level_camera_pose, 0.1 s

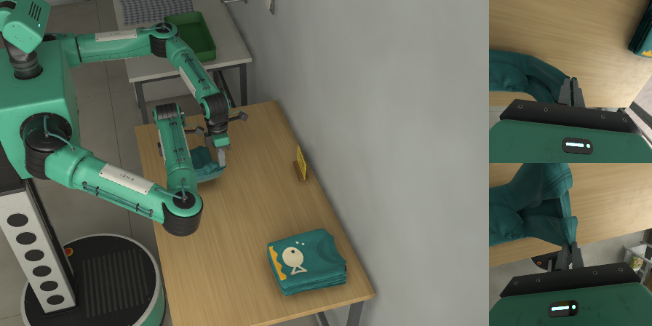R -249 1244 1256, 5 99 -17, 26 -17 -95, 7. L -106 1242 1298, 5 99 -16, 26 -17 -95, 4. Base. Camera 1438, -2 69 72, 100 3 0
R438811564505599483526483405007 L473811575505599484526483405004 B500500500

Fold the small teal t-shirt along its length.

R437811565505598483526482405006 L473811575505598483526482405004
